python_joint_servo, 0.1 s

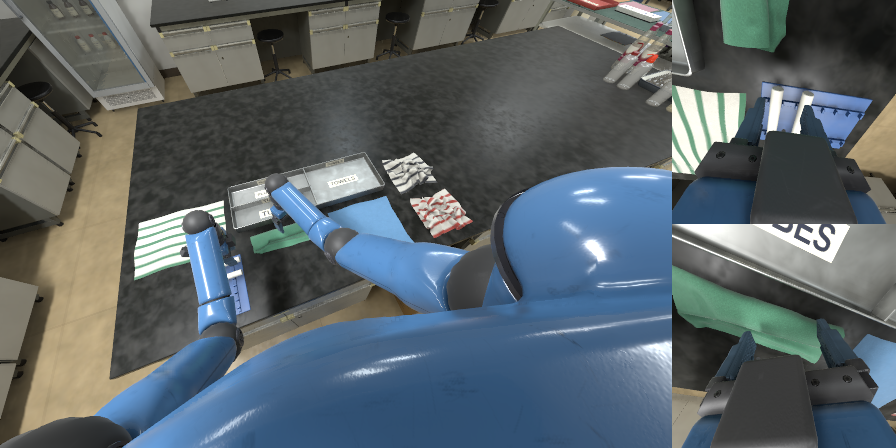R joints -20 37 53 0 -89 -10, 610 -22 846, 0 0 -100, 50 -86 0, 89. L joints 0 16 91 0 -107 -90, 529 212 871, 0 0 -100, -100 1 0, 52. Torso joints 714. Base. Head -21 59. Camera 94 -24 1625, 48 -19 -86, -36 -93 0
right.servo_j([-0.352, 0.642, 0.917, -0.005, -1.561, -0.176])
right.gripper.move(0.089)
left.servo_j([-0.007, 0.276, 1.585, 0.003, -1.864, -1.578])
left.gripper.move(0.052)
torso.move(0.714)
base.move(0.000, 0.000, 0.000)
head.move(-0.372, 1.030)

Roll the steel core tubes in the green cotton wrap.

right.servo_j([-0.361, 0.663, 0.875, -0.007, -1.537, -0.032])
right.gripper.move(0.093)
left.servo_j([0.016, 0.251, 1.622, -0.005, -1.873, -1.602])
left.gripper.move(0.049)
